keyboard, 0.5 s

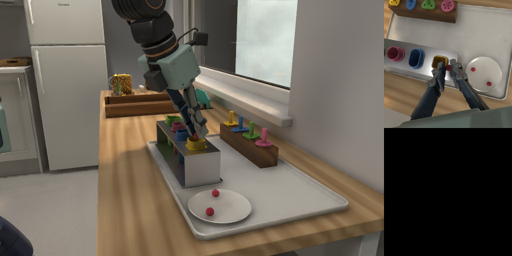R 8 183 616, 34 88 33, 70 0 -72, 15. Camera 323, 0 29 96, 100 1 0

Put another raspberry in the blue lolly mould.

> a19 f4 w86 q1 x1
